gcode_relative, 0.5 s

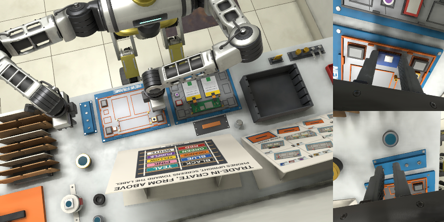R 340 -346 80, 0 0 -100, -100 0 0, 16. L 337 -42 19, 0 0 -100, 100 -1 0, 35. Base. Camera 668 -67 989, -29 5 -96, 25 97 -2

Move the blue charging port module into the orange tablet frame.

T2 G91 G1 X0.2 Y0.0 Z-2.0 A0.0 B0.0 C0.0 S31.4
